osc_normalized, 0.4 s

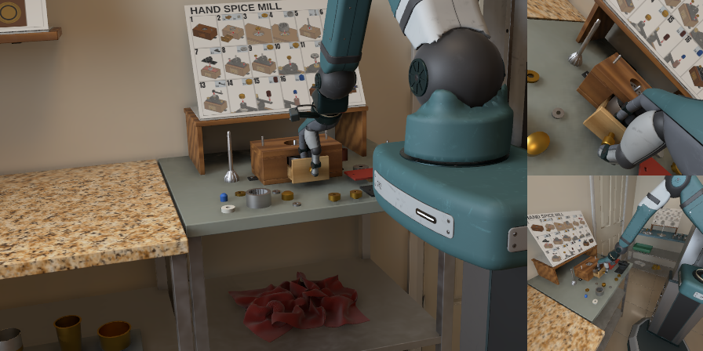R 73 -554 888, 0 -1 -100, 0 -100 1, 25, tips 15 27 124, 21 68 125, 4 68 125. Base. Camera 507 747 1273, -23 -93 -28, -97 25 -5

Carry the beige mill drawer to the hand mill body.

[0.000, 0.000, 0.000, 0.000, 0.000, 0.000, 0.31, -0.001, -0.042, 0.005, 0.001, 0.037, 0.004, -0.003, 0.030, 0.003, 0.000, 0.000, 0.000]
